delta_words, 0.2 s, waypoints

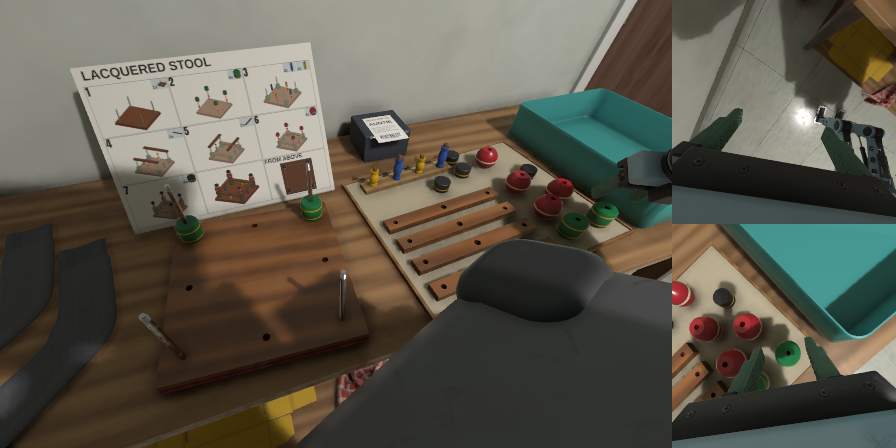R 529 380 433, 9 87 49, 98 0 -18, 56. L -535 306 -289, 0 100 0, 78 0 63, 110. Base. Head -39 47. Camera 462, 0 73 68, 100 0 0

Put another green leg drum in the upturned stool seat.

R right 1 down 21 tipaway 0 L right 0 B500500500 E500500
